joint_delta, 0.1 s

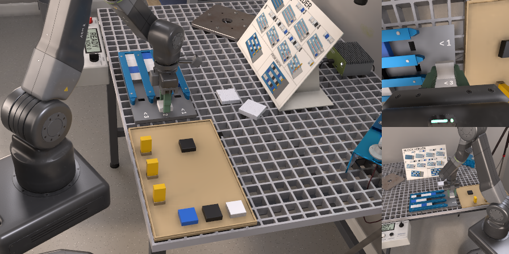R joints -14 36 105 -1 39 40, 463 29 907, 0 -1 -100, -44 -90 1, 39. Torso joints 482. Camera -273 -863 1771, 53 56 -63, 76 -65 6

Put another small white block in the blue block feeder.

R473518481506500522490
